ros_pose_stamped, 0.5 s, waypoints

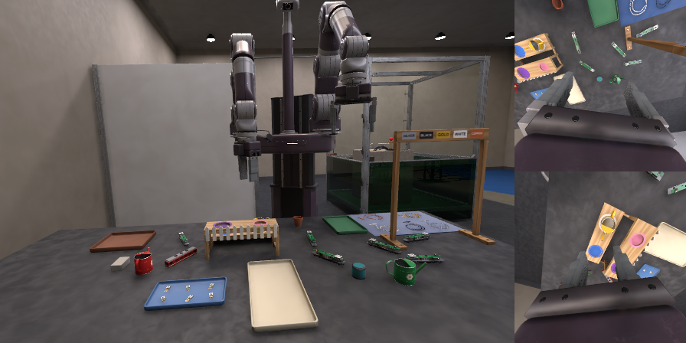R 370 -29 223, -1 -1 -100, 51 86 -1, 47. L 341 302 373, 0 0 -100, 0 100 0, 94. Base. Camera 1123 322 352, -91 -38 -13, -38 92 -3
right_pose: {position: {x: 0.3699, y: -0.0291, z: 0.2228}, orientation: {x: -0.265, y: -0.964, z: 0.005, w: 0.006}}
right_gripper: {position: 0.0471}
left_pose: {position: {x: 0.3411, y: 0.3023, z: 0.3728}, orientation: {x: 0.000, y: -1.000, z: 0.001, w: 0.001}}
left_gripper: {position: 0.0940}
base: {forward: 0.0000, left: 0.0000, turn_left: 0.000}

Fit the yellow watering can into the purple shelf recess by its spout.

right_pose: {position: {x: 0.3877, y: -0.0387, z: 0.0984}, orientation: {x: -0.528, y: -0.849, z: 0.006, w: 0.003}}
right_gripper: {position: 0.0281}
left_pose: {position: {x: 0.3409, y: 0.3024, z: 0.3728}, orientation: {x: 0.000, y: -1.000, z: 0.000, w: 0.000}}
